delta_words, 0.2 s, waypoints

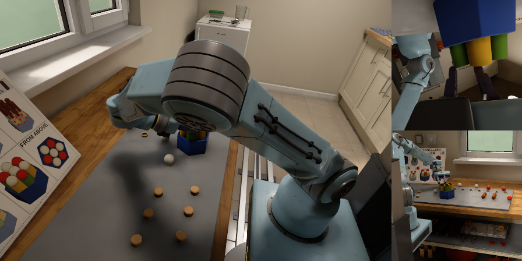R 20 383 538, 88 41 26, -28 -1 96, 29. Base. Camera 495, 5 59 81, 100 -8 0

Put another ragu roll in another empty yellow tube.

R up 13 near 1 tipleft 2 B500500500
